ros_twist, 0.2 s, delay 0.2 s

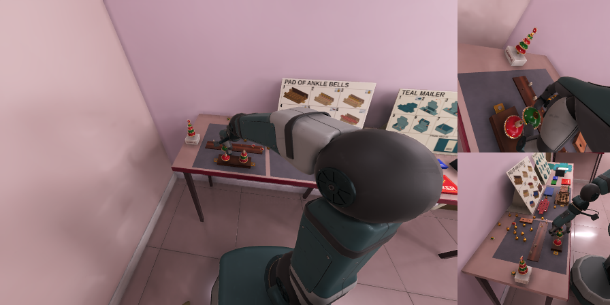R 525 188 85, 0 0 -100, 94 35 0, 19, tips 17 23 107, 17 69 108, 7 45 64. Base. Camera 21 173 579, 70 0 -71, 0 -100 0

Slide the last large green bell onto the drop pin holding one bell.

twist: {linear: {x: 0.001, y: 0.000, z: -0.093}, angular: {x: 0.00, y: 0.00, z: 0.00}}
gripper: {position: 0.004}
thumb: {thumb_x: 0.000, thumb_y: 0.000, thumb_z: 0.000}
index: {index_x: 0.000, index_y: 0.000, index_z: 0.000}
middle: {middle_x: 0.000, middle_y: 0.000, middle_z: 0.000}
cmd_vel: {linear: {x: 0.000, y: 0.000}, angular: {z: 0.00}}
